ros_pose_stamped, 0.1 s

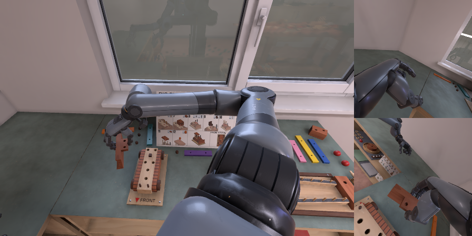R 496 -304 221, -1 -1 -100, 70 72 -1, 38, tips 17 19 123, 26 73 124, 6 73 124, -14 42 57. L 642 97 135, -12 -88 -46, -97 21 -15, 35, tips 17 -11 123, 27 -81 125, 6 -44 75, -13 -41 67. Base. Head -58 42. Camera 94 -71 727, 40 -63 -67, -85 -53 0
right_pose: {position: {x: 0.4965, y: -0.3040, z: 0.2209}, orientation: {x: -0.375, y: -0.927, z: 0.004, w: 0.002}}
right_gripper: {position: 0.0379}
right_thumb: {thumb_x: 0.0166, thumb_y: 0.0189, thumb_z: 0.1235}
right_index: {index_x: 0.0259, index_y: 0.0733, index_z: 0.1243}
right_middle: {middle_x: 0.0056, middle_y: 0.0732, middle_z: 0.1243}
right_ring: {ring_x: -0.0135, ring_y: 0.0424, ring_z: 0.0570}
left_pose: {position: {x: 0.6418, y: 0.0971, z: 0.1348}, orientation: {x: 0.506, y: -0.688, z: 0.374, w: 0.361}}
left_gripper: {position: 0.0347}
left_thumb: {thumb_x: 0.0172, thumb_y: -0.0109, thumb_z: 0.1232}
left_index: {index_x: 0.0266, index_y: -0.0806, index_z: 0.1250}
left_middle: {middle_x: 0.0056, middle_y: -0.0437, middle_z: 0.0745}
left_ring: {ring_x: -0.0131, ring_y: -0.0406, ring_z: 0.0669}
base: {forward: 0.0000, left: 0.0000, turn_left: 0.000}
head: {pan: -1.011, tilt: 0.732}

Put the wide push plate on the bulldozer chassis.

right_pose: {position: {x: 0.4790, y: -0.2967, z: 0.2206}, orientation: {x: -0.297, y: -0.955, z: 0.006, w: 0.002}}
right_gripper: {position: 0.0230}
right_thumb: {thumb_x: 0.0195, thumb_y: 0.0452, thumb_z: 0.1172}
right_index: {index_x: 0.0250, index_y: 0.0601, index_z: 0.1214}
right_middle: {middle_x: 0.0056, middle_y: 0.0605, middle_z: 0.1204}
right_ring: {ring_x: -0.0133, ring_y: 0.0420, ring_z: 0.0572}
left_pose: {position: {x: 0.6419, y: 0.0972, z: 0.1347}, orientation: {x: 0.507, y: -0.688, z: 0.374, w: 0.361}}
left_gripper: {position: 0.0351}
left_thumb: {thumb_x: 0.0168, thumb_y: -0.0104, thumb_z: 0.1232}
left_index: {index_x: 0.0262, index_y: -0.0802, index_z: 0.1249}
left_middle: {middle_x: 0.0056, middle_y: -0.0433, middle_z: 0.0749}
left_ring: {ring_x: -0.0132, ring_y: -0.0406, ring_z: 0.0670}
